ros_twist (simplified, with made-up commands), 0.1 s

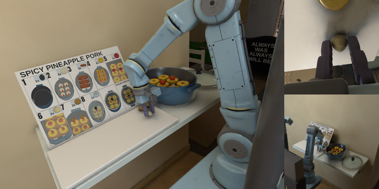R 371 128 34, -18 0 -98, 1 -100 0, 22. Camera -124 479 432, 73 -50 -46, -61 -79 -11

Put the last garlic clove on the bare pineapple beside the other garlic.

twist: {linear: {x: -0.004, y: -0.013, z: 0.112}, angular: {x: 0.00, y: 0.00, z: 0.00}}
gripper: {position: 0.018}
